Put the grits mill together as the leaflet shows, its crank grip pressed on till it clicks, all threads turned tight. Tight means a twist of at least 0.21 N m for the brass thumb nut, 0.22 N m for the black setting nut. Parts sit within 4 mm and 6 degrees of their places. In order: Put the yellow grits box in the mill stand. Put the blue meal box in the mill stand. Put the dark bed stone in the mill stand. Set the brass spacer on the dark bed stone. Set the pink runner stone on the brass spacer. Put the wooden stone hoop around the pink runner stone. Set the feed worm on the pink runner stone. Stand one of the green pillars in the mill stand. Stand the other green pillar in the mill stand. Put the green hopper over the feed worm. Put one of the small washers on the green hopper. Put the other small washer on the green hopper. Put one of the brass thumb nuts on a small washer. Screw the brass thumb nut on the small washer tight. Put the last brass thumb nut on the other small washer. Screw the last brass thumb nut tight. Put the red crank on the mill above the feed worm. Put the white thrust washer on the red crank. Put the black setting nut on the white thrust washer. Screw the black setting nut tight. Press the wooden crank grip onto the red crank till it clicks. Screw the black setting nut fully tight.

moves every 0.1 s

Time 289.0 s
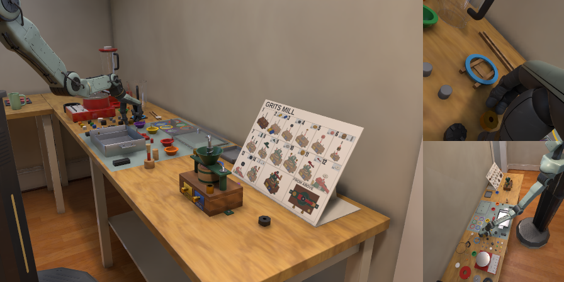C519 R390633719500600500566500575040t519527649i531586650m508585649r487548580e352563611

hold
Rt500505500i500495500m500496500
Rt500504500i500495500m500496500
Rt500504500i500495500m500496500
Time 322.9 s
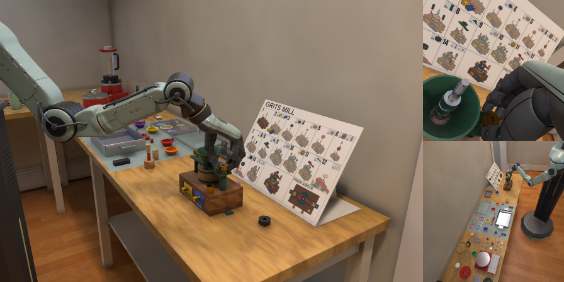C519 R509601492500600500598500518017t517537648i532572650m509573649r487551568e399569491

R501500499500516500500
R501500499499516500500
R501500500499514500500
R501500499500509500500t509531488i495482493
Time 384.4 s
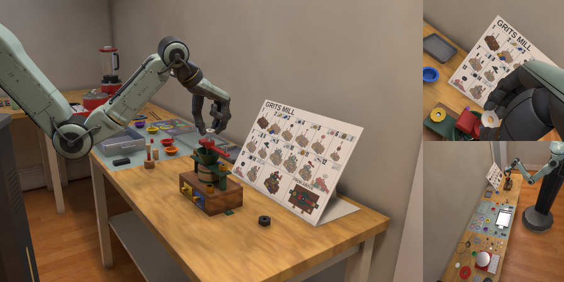C519 R499580508500600500584500554024t519533649i531577650m508576649r486551568e410575477

R500502499
hold
hold
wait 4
R500501500501500500500
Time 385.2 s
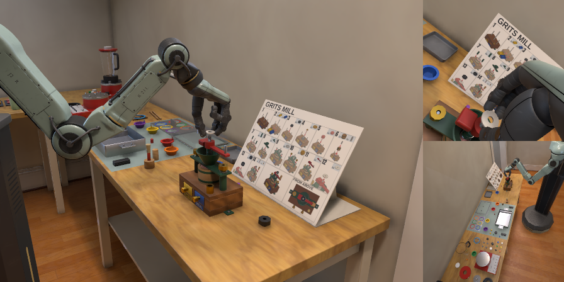C519 R499580508500600500584500554024t519533649i531577650m508576649r486551568e410576477

R500503500502500500500
R499505499503500501500t499507499i499494499m500498500
R499506499
R500505500
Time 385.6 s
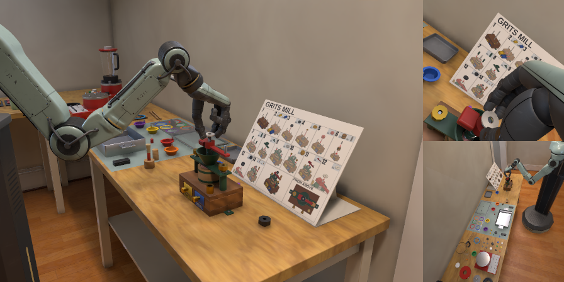C519 R499582507499600503584499554024t518533649i531576650m508577650r486551568e409576476

R500505501
R500505500t502508498i499496498
hold
hold
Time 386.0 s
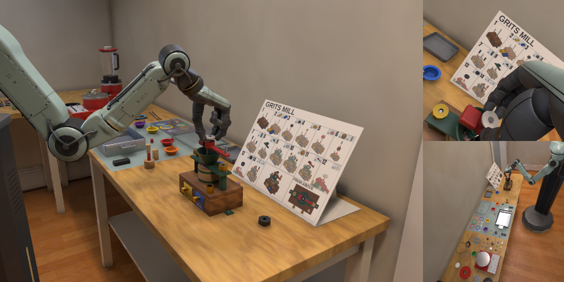C519 R499584507499600503584500554024t518533649i530576650m508577650r486551568e408577476

hold
R500503500
R500506500
R500507500
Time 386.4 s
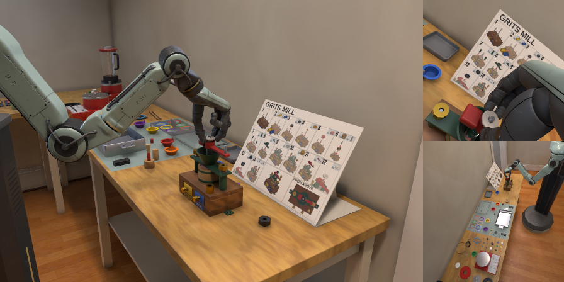C519 R499585507499600503584500554024t518534649i530576650m508577650r486551568e407577476

R500505500
R499503500
hold
R500501500500501500500
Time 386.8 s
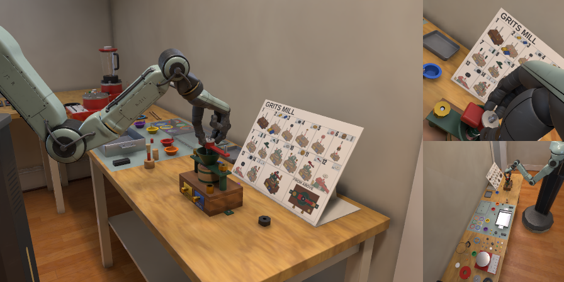C519 R499586507499600503584499554024t518534649i530576650m508577650r486551568e406578475

hold
hold
Rt501505499i500496499
Rt500502500i500499500m500499500
Rt500499500i500501500m500501500
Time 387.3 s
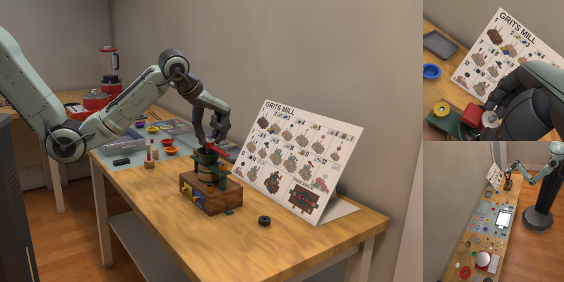C519 R499586507499600503585499553025t518533649i531576650m508577650r486551568e406578475

hold
Ri500501500m500501500
Rt500499500i500501500m500502500
Rt500497500i500503500m500503500
